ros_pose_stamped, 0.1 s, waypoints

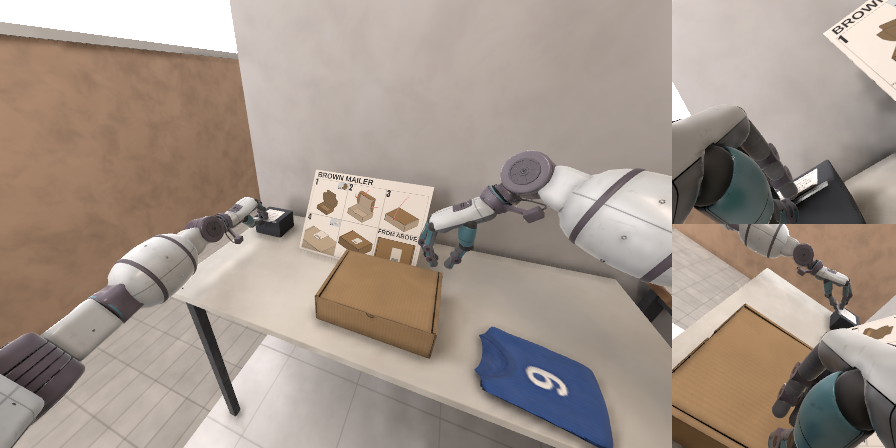R 792 -79 170, 0 1 -100, 11 99 1, 13, tips 22 41 153, 30 74 155, 6 75 154. L 991 548 88, 71 -6 -70, -70 6 -71, 1, tips 21 -46 153, 29 -68 155, 5 -69 154. Base. Head 17 29. Camera 241 26 549, 84 25 -49, 29 -96 0
right_pose: {position: {x: 0.7923, y: -0.0786, z: 0.1704}, orientation: {x: -0.056, y: -0.998, z: -0.004, w: 0.001}}
right_gripper: {position: 0.0127}
right_thumb: {thumb_x: 0.0215, thumb_y: 0.0413, thumb_z: 0.1532}
right_index: {index_x: 0.0296, index_y: 0.0743, index_z: 0.1546}
right_middle: {middle_x: 0.0057, middle_y: 0.0746, middle_z: 0.1541}
left_pose: {position: {x: 0.9911, y: 0.5478, z: 0.0879}, orientation: {x: -0.624, y: 0.680, z: -0.285, w: 0.261}}
left_gripper: {position: 0.0012}
left_thumb: {thumb_x: 0.0211, thumb_y: -0.0465, thumb_z: 0.1529}
left_index: {index_x: 0.0294, index_y: -0.0676, index_z: 0.1553}
left_middle: {middle_x: 0.0055, middle_y: -0.0685, middle_z: 0.1543}
base: {forward: 0.0000, left: 0.0000, turn_left: 0.000}
head: {pan: 0.291, tilt: 0.510}

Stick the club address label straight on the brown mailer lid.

right_pose: {position: {x: 0.7927, y: -0.0783, z: 0.1702}, orientation: {x: -0.056, y: -0.998, z: -0.004, w: 0.001}}
right_gripper: {position: 0.0126}
right_thumb: {thumb_x: 0.0217, thumb_y: 0.0415, thumb_z: 0.1537}
right_index: {index_x: 0.0296, index_y: 0.0745, index_z: 0.1547}
right_middle: {middle_x: 0.0057, middle_y: 0.0752, middle_z: 0.1544}
left_pose: {position: {x: 0.9910, y: 0.5479, z: 0.0868}, orientation: {x: -0.621, y: 0.682, z: -0.284, w: 0.260}}
left_gripper: {position: 0.0006}
left_thumb: {thumb_x: 0.0214, thumb_y: -0.0509, thumb_z: 0.1517}
left_index: {index_x: 0.0291, index_y: -0.0601, index_z: 0.1524}
left_middle: {middle_x: 0.0056, middle_y: -0.0665, middle_z: 0.1535}
base: {forward: -0.0002, left: -0.0003, turn_left: 0.000}
head: {pan: 0.287, tilt: 0.510}
